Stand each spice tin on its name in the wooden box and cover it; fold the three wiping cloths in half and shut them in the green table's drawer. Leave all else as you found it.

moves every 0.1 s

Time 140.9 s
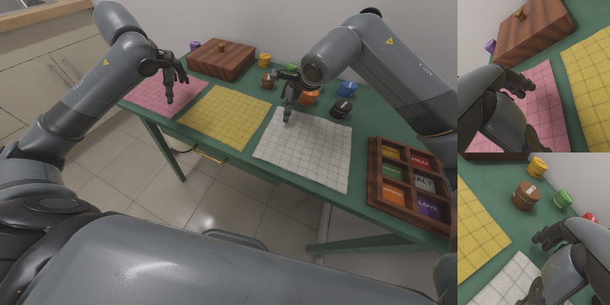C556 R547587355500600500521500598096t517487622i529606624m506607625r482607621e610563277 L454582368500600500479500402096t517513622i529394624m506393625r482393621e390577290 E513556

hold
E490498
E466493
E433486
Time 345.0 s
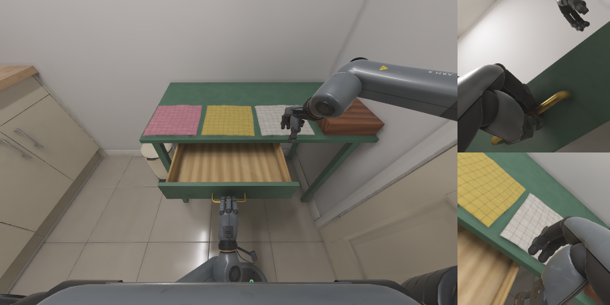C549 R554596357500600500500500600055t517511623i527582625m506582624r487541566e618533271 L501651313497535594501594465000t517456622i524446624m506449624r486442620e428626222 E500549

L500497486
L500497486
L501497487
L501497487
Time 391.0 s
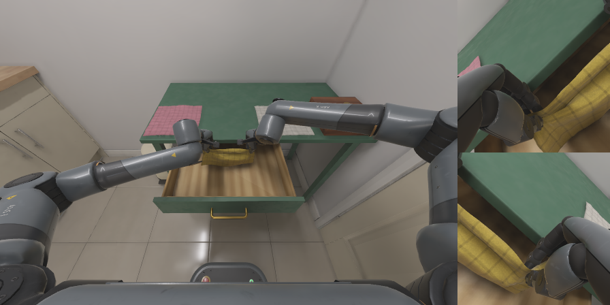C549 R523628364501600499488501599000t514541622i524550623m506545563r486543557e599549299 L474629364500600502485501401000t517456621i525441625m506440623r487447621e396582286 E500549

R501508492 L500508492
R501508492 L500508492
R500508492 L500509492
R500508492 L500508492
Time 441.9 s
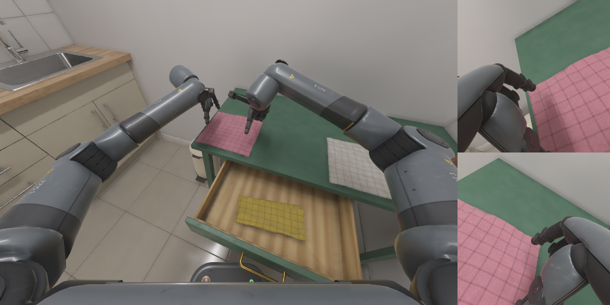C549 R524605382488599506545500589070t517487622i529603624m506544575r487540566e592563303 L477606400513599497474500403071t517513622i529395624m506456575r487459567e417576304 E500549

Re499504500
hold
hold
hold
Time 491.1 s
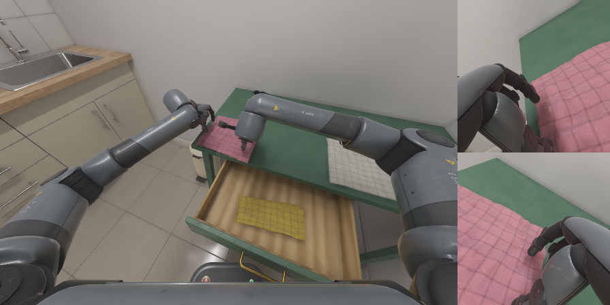C549 R520615367494598518548487587041t517505624i527580625m506544575r487540566e594564302 L473616393516598508476512404034t517487624i527417625m506456575r487459566e407586293 E500549

R506500510495501502500t500501500i500498500 L503501503495501502500t500499500i500503500m500501500
R505501510495500503500t500502500i500495499m500500498r500500498 L504501503495501501500t500501500i500504500m500500499
R506501510496500503500t500502500i500499500m500500499r500500501 L504500503495501501500t500502500i500501500m500499500
R506500510496500502500m500500501r500500501 L503500503495501502500t500501500i500501500
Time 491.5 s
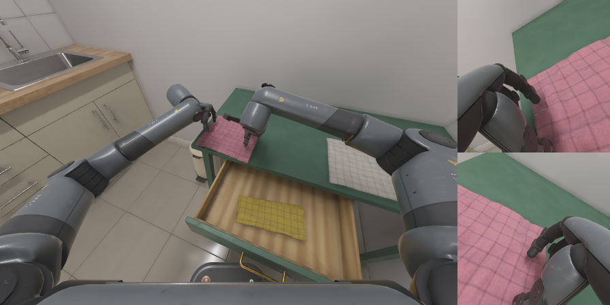C549 R522615371490599511549495587036t517509624i526578625m506544574r487540566e594564302 L475616394515599500474504404034t517489624i527420625m506456574r487459566e410584297 E500549

R505500509496501502500t500504500m500500501 L503500503496501502500t500497499i500504499m500500499r500500499
R504500508497501502500t499500500 L503501502496501501500t500497500i500501500m500500501r500501500
R504501506497500501500t500503500i500496500m500500499r500500499 L502501502497500501500t500497500i500504500m500500499
R503501504498500501500t500501500i500501500m500499500r500499500 L501501501498500501500t499500500i500499500m500500501r500500501
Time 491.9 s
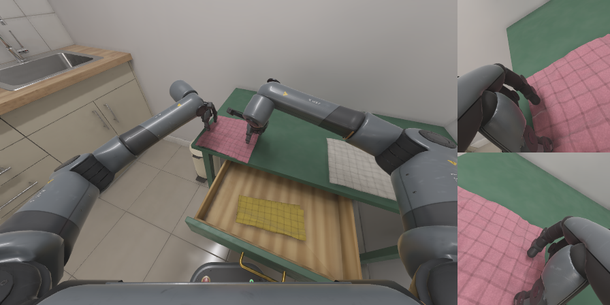C549 R524615374488599506549501587033t517511624i526577625m506544575r487540567e594564302 L476617395513599494473498404030t517486624i526423625m506456574r487460566e414582300 E500549

R501500503t500502500i500499500m500499500r500500499 Li500499500
Rt500502500i500502500m500500501r500500501
Rm500501500
hold
Ri500501500
hold
Rr500500499
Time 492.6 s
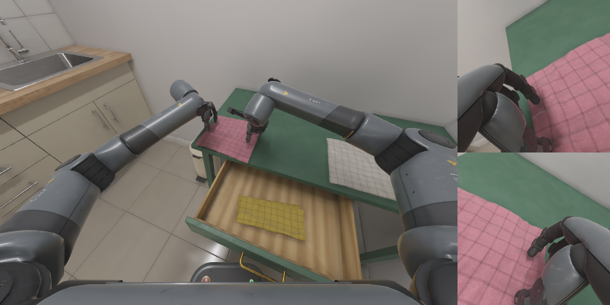C549 R524615375488599506550501587032t517513624i526579625m506544575r487540567e594564302 L476617395513599494473498404031t516487624i526421625m506456575r487460567e414582300 E500549

R501502499 L500502500
R502505498 L500505499
R502507498 L500506499
R502507499 L500506499
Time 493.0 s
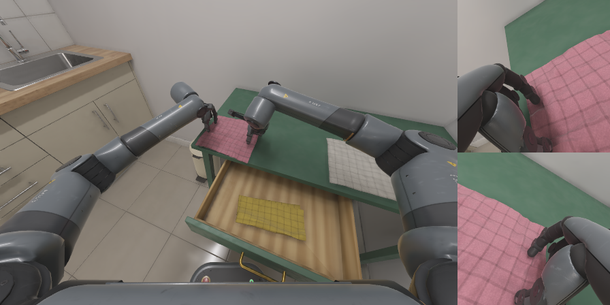C549 R525617374488599506550501587032t517513624i526579625m506544575r487540566e594564302 L476619395513599494473498404031t516487624i526421625m506456575r487460567e414582300 E500549

R501507499 L500507499
R501507499 L501507499
R501505499 L500505500
hold
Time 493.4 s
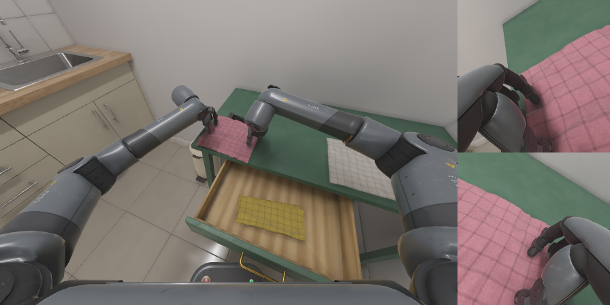C549 R525620374488599506550501587032t517513624i526579625m506544575r487540566e595565301 L476621395512599494473498404031t516487624i526421625m506456575r487460567e414583299 E500549

L500500500
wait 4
R500501500 L500501500
R500503500 L500502500
R499504500 L500503499
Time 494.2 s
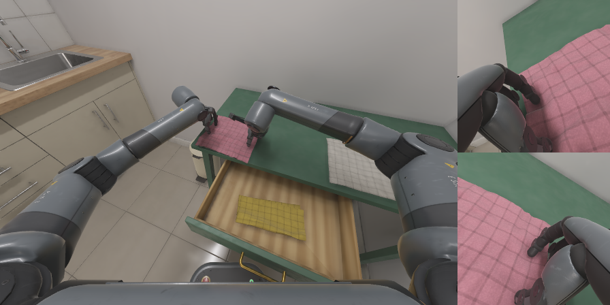C549 R525620374488599506550501587032t517513624i526579625m506544575r487540566e595566301 L476622395513599494473498404031t516487624i526421625m506456575r487460567e414584299 E500549

R499503500 L501504499
R499504500 L501504500499500500500t501500500
hold
L500505500
hold
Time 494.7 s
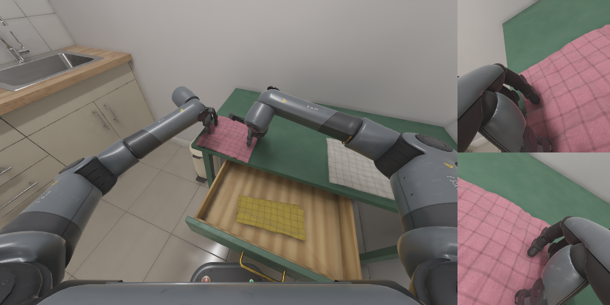C549 R525621374488599506550501587031t517514624i526579625m506544575r487540566e594566302 L476622395513599494473498404031t517486623i526421625m506456575r487460567e415584300 E500549

hold
hold
R499505500
Rt500499500
R500504500
hold
hold
Rt500504500i500496500 Lt501496500i500504500
R499505500t500505500i500495500 Lt500495500i499505500
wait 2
R500505501t500505500i499495500 Lt500495500
L500506500i499505500
Rt500501500i499494500
Rt501502500i500497500
Rt501506499i500493499m500500499r500500499 Lt500495500i499506500
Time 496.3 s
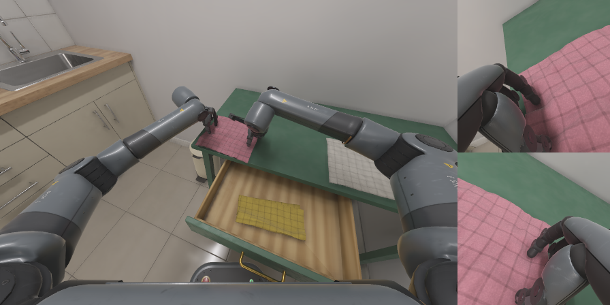C549 R525621375488599506550501587030t516514624i526578625m506544575r487540566e594566302 L476622395513599494473498404028t516484624i526422625m506456575r487460567e415584300 E500549

Rt501510499i499491498m500500497r500500497 L500506500
hold
Ri499492499m500500497r500500497 Lt500495499i499507499
Rt501509499i500496500m500500497r500500497 L500506500i499508499
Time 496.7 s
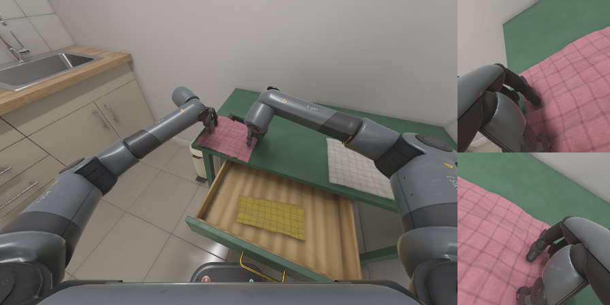C549 R525621374487599506549501587022t517518623i526569624m506544572r487540563e594566302 L476622395513599494473498404026t516482624i526423626m506456575r487460567e415584300 E500549

Ri500497500m500500497 Lt500495500
R501505502t501510499i500497500m500500497r500500497
Ri500497500m500500497r500500497 Lt500496500
Rt501510499m500500497 Lt500495500i499506500
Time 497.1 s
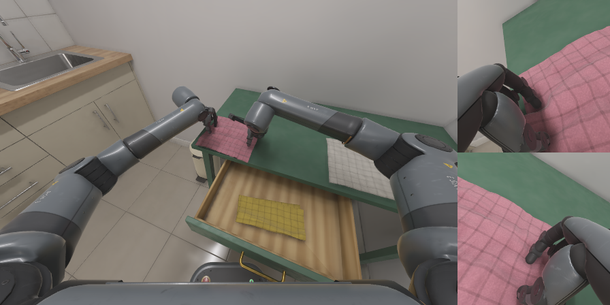C549 R525621374487599505549502587019t517520623i525565624m506544568r487540560e594566302 L476622395513599494473498404019t516479624i526429625m506456575r487460567e415584300 E500549

Rt501511499i500497500m500500497r500501498 Li499505500
Ri500497499m500500497r500501498 Lt500495500
Rt501511498 Lt500494500i499507500
Rt501511498i500497499m500501498r500501499 Lt500498499
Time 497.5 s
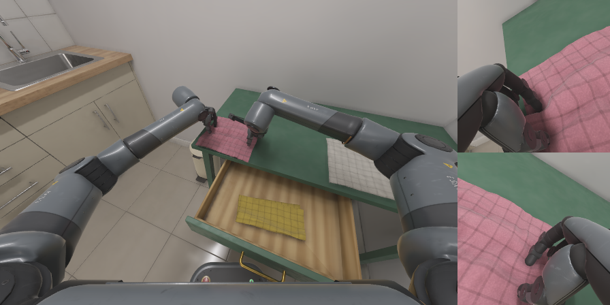C549 R525621374487599505549502587015t517522623i525562623m506544564r487541557e594566302 L476622395513599494473498404017t516478624i525433625m506456575r487460567e415584300 E500549

L500507501i499507499
Ri500499500r500501499 L500507501i499509499
hold
Li499508499
Rt501509499i500499500 Li499510499
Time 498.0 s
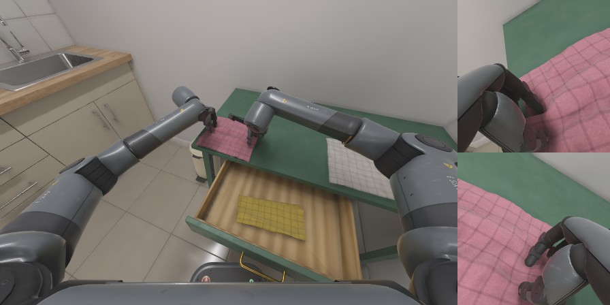C549 R525621374487599505549502587013t517524623i525561623m506545563r486542556e594566302 L477621395513599495473499404014t516477623i525437626m506456575r487460567e415584300 E500549

Li499510499
Li499511498
Rt501510499i500498500 Li499513497
L499507499t501497500i499511497r500500499
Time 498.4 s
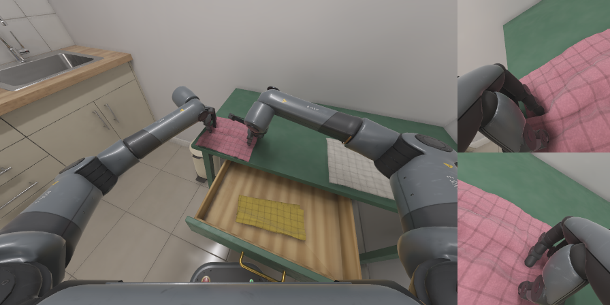C549 R525621374487599505549502587012t517524623i525560623m506545563r486542556e594566302 L477621395513599495473499404011t516476623i524442627m506456575r487460567e415584300 E500549

Lt501493499i499513495m500500497r500500497
Rt501511498i500498500 Lt501492499i499511496
Li499508497m500500497r500500497
Ri500498500 Lt500494499m500500497r500500497
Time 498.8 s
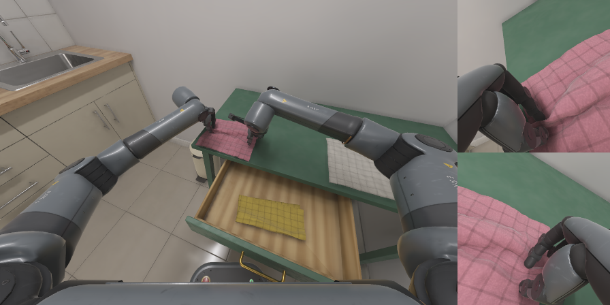C549 R525621374487599505549502587008t517527624i525558623m506545563r486542556e594566302 L477622395513599494473498404001t517473623i523453623m506456572r487460564e415584300 E500549

Rt500510498i500498499 L500506502t500494499i500504499m500500497r500500497
L501506502m500500497r500500497
R502506502 Lt500493499m500500497r500500497
Ri500499500 Li500504499m500500497
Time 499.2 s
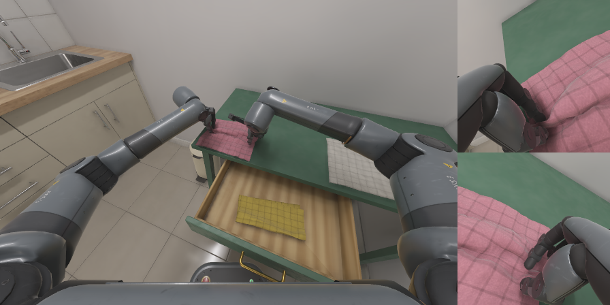C549 R525621374487599506549501587004t517530623i524556622m506545563r486542556e595566302 L477622395513599494473497404001t517473623i523454623m506456569r487460560e415584300 E500549

Lt501492499m500500497r500499497
Li500504498m500500497
Lt501490498i500506497m500500497
Rt501508498i500499500 Lm500499498r500499499
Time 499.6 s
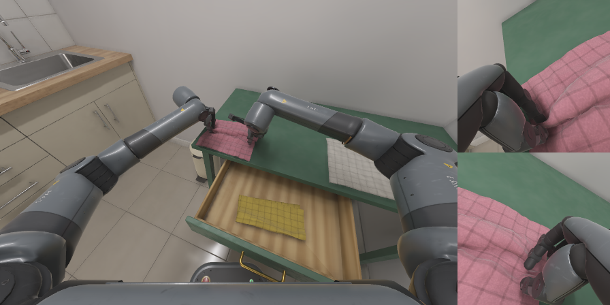C549 R525621374487599506549501587004t517530623i524556623m506545563r486542556e595566302 L477622395513599493473497404000t517472623i523456623m506456565r487459557e415584301 E500549

hold
Lr500499499
hold
Ri500499500
L499506502
R502506503
hold
hold
L500507502
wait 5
L499506502
hold
hold
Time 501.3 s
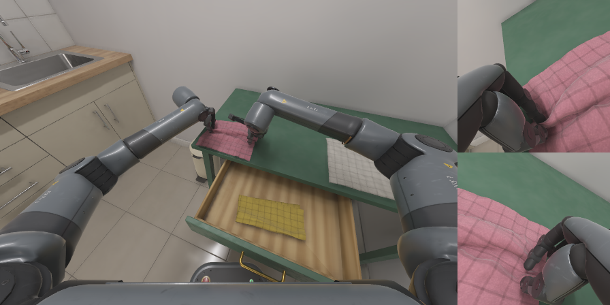C549 R525621374487599506549501587003t517531623i524555623m506545563r486542556e594566302 L477622395513599494473497404000t516472623i523456622m506455564r486457556e415584300 E500549

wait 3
L500507503
hold
hold
R501500503t500507499
R502497503
R501495503i500499500
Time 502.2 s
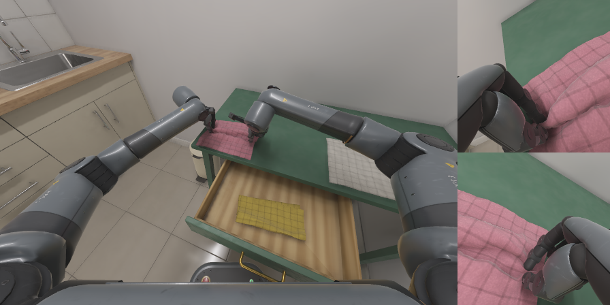C549 R525620374488599506550501587000t518538622i524555623m506545563r486542556e594565302 L477622395513599493473497404001t516473623i523456622m506455564r486457556e415584300 E500549

R500493502t500502500i500498500 L499507501t501489498
Rt500502500
Ri500498500
Rt499499502i500502502m500499512r500498511
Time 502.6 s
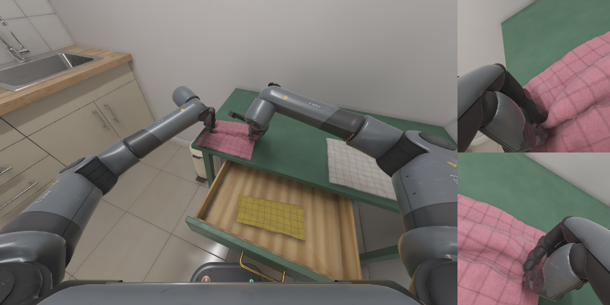C549 R525618374488599506550501587000t518539622i524553623m506545564r486542556e595565302 L477622395513599493473497404000t516472623i523456622m506455564r486457556e415584300 E500549

Rt499500502i500501502
Rt499501501i500499501
Rt500504500i500496500m500500503 L500501501500500500500
Rt500505500i499495500
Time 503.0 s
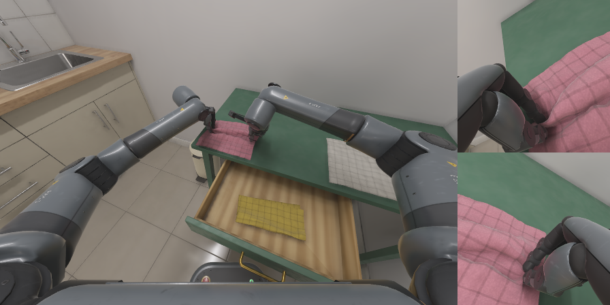C549 R525618374488599506550501587000t517540624i524553625m506544575r487540567e595564302 L477622394512599493473496404000t516471623i523455623m506455564r486457556e415584300 E500549

Rt500505500i499495500 L500502502
Rt500506500i499494499
Rt501504499i500495499r500500499
Rt501510497i499491497m500500498r500500498 Lt502492498i500504498
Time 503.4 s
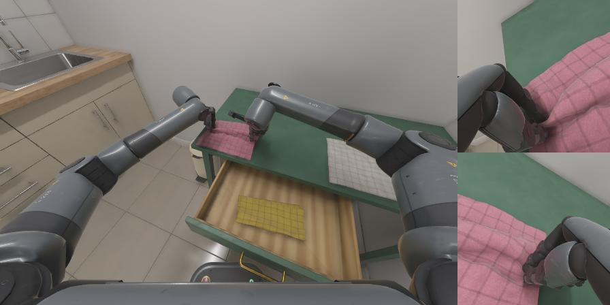C549 R525618374488599506550501587000t516541625i524552625m506544575r487541567e595564302 L477622395512599493473497404000t516471623i523455623m506455564r486457556e415584300 E500549

Rt502512496i499489496m500500497r500500497 Li500505498
Rt502511496 Lt502491498
R500499500499500501500t502504498i500497499r500500499
R500497500498500501500t502490500i501513502m500500501r500500501
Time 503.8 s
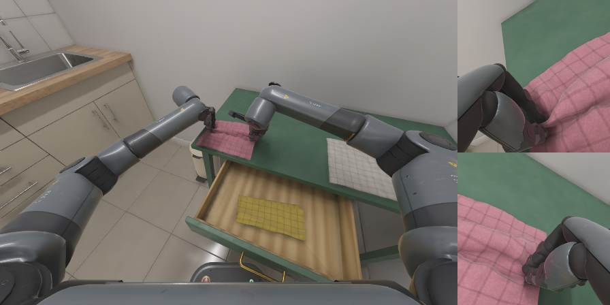C549 R525618374487599505550502587000t515541624i524550625m506544572r487541564e595564302 L477622395513599493473497404000t516471623i523455623m506455564r486457556e415584300 E500549

R500496500498500501500t502481500i502519501m500500503r500500502 Lt501491498
R499497500498500502500i502519501r500500502
Ri501515499
R500500500t500495499i501506498
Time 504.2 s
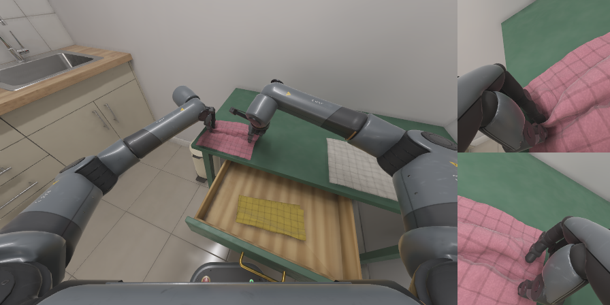C549 R525616374485599503550505587017t517524624i526570626m506544575r487540566e595564301 L477622395513599493473497404000t516471624i523456623m506455564r486457556e415584300 E500549

hold
Ri500499499
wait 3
R499501501
hold
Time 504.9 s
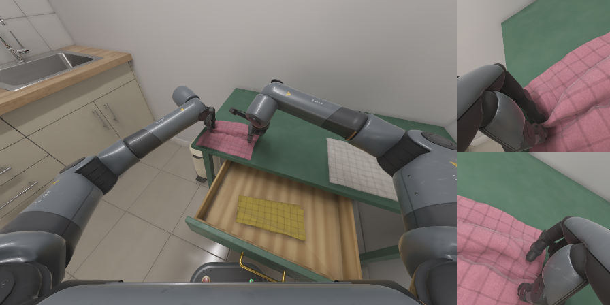C549 R525617374485599503550505587018t517523623i526570625m506544575r487541566e595564302 L477622395513599493473497404000t516471624i523456623m506455564r486457556e415584300 E500549

hold
hold
R501502501
R501504501
R501505500
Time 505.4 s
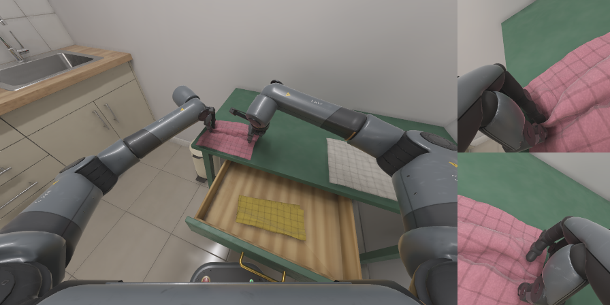C549 R525617374485599503550505587018t517523623i526570625m506544575r487541566e595564301 L477622395513599493473497404000t516471624i523456623m506455564r486457556e415584300 E500549

R500505500
R500505501
R500505501
hold
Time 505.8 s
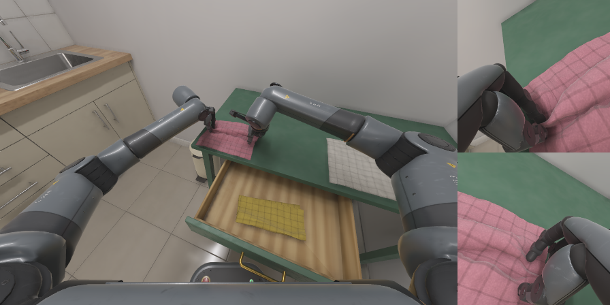C549 R525619374485599503550505587018t517523623i526570625m506544575r487541566e595565301 L477622395513599493473497404000t516471624i523456623m506455564r486457556e415584300 E500549

hold
R500501500
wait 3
R500502501
R500503501
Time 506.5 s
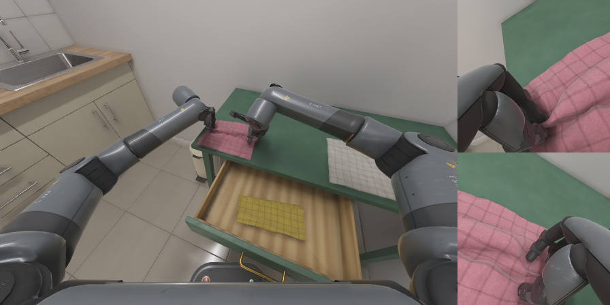C549 R525620374485599503550505587018t517523623i526570625m506544575r487541566e595565301 L477622395513599493473497404000t516471624i523456623m506455564r486457556e415584300 E500549

R499504500
R499504500
R499505500
R499506500
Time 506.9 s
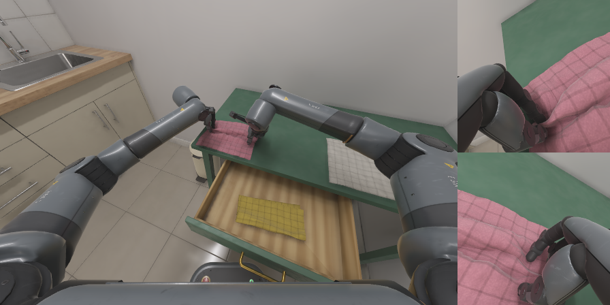C549 R525621375485599504550504587018t517523623i526570624m506544575r487541566e594566302 L477622395512599493473497404000t516471623i523455623m506455564r486457556e415584300 E500549

hold
R499505499i500501501
hold
Rt500504500i500497500m500500499r500500499
Rt500508499i499493499m500500497r500500497
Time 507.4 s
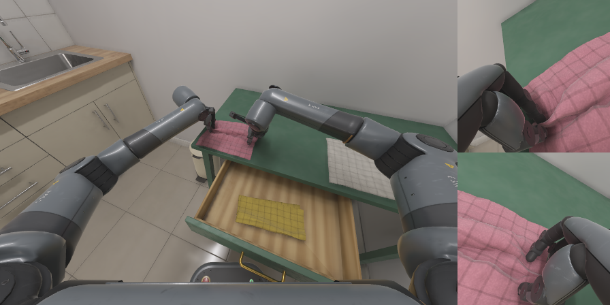C549 R525620375485599504550504587016t517524623i526569625m506544575r487541566e594566302 L477622395512599493473497404000t516471623i523455623m506455564r486457556e415584300 E500549

Rt500506499i499494499
Ri500496499m500500497r500500497
R499505499t500500501m500500497r500500497
Rt500498501i500498500m500500497
Rr500500499
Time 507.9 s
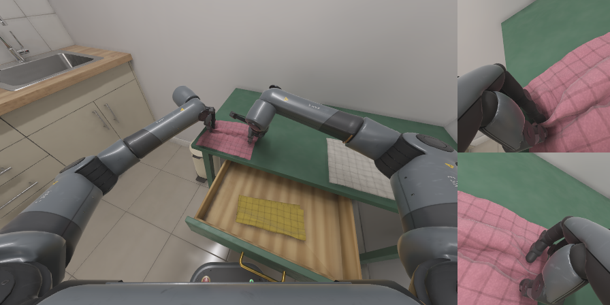C549 R525620375485599504550504587012t517528623i525568625m506544570r487541561e594566302 L477622395512599493473497404000t516471623i523455623m506455564r486457556e415584300 E500549

Rm500500501r500500501
Rr500500502
Rt500501500i500496500m500500502r500500502
Rt500505499i499493499m500499500r500500501
Rt500508498i499490498m500500497r500501498
Ri499490497r500500497
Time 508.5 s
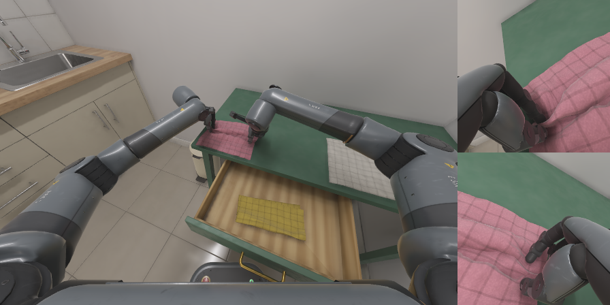C549 R525620375485599504550504587008t517531623i525567625m506543570r487541563e594566302 L477622395512599493473497404000t516471623i523455623m506455564r486457556e415584300 E500549

Rt500505499i499490498m500500497r500500497
Rm500500497r500500497
Rm500500497
Rt501503499i500494498m500500497r500501497
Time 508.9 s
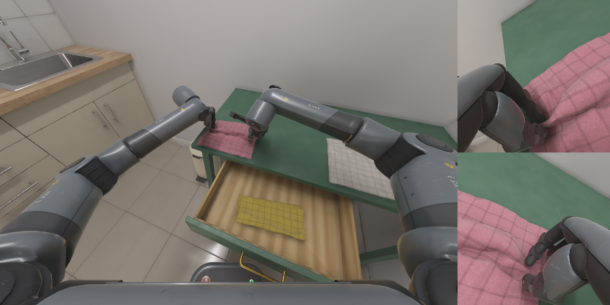C549 R525621375485599504550504587001t517535622i525562624m506544566r487541559e594566302 L477622395512599493473497404000t516471623i523455623m506455564r486457556e415584300 E500549

R499505498i500493498m500501498
Rm500501498
R499505499r500501499
Rt500501500
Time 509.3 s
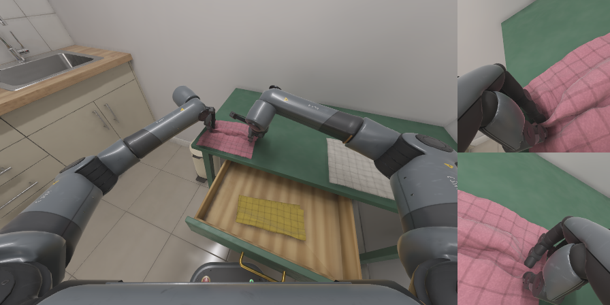C549 R525621375485599504550504587000t518538621i525558623m506545563r486543556e594566302 L477622395513599493473497404000t516471623i523455623m506455564r486457556e415584300 E500549

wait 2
Rt500506498i499492497m500500501 Lt502486496i499510495r500500501
R499504498t501511496i499487495 Lt503480494i499516492
Li499516491
Ri499489496m500500499 Lt503478493i499516491
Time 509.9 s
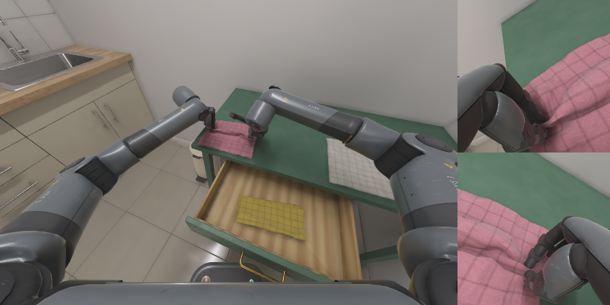C549 R525621374485599504550504587000t518540620i524556622m506545564r486543556e594566301 L477622395513599493473497404000t516471624i523456623m506455564r486457557e415584300 E500549

Rt501510497i499489496 L500503500i499516491r500500499
Ri499488496
Rt501511497i499487495
hold
Rt501512496i499486494
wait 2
R500502500 L499501501
R500501500 L499500501
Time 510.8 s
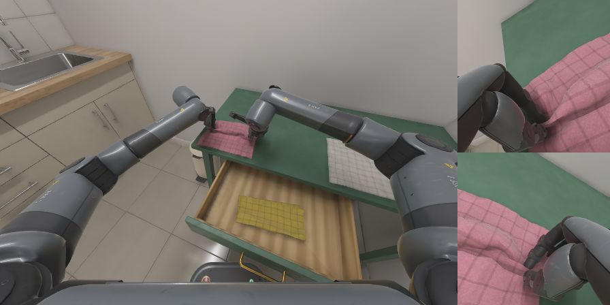C549 R525621374485599503550505587000t517540621i524556623m506545563r486543556e594566301 L477622395513599493473497404000t516470623i523456623m506455564r486457556e415584300 E500549

R500498500t501512495 L500497501
R500495500 L500494500
R499493500t501510497i499489496 L500492500t503484496i499511495m500500499
R499491500t501504499i499494498 L500491500t502489498i499506497
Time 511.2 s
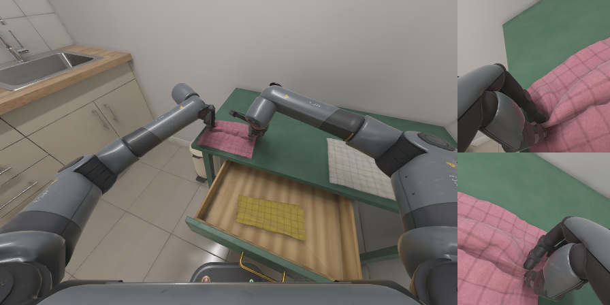C549 R525619374485599503550505587000t516540622i524555623m506545563r486543556e594565301 L477619394513599493473497404000t515470624i523456623m506455563r486457556e415583300 E500549

R500490500t501502500i500496499 L500490499
R500490500t501503499 L500490499
R500491500 L500491500
R500491500 L501491500
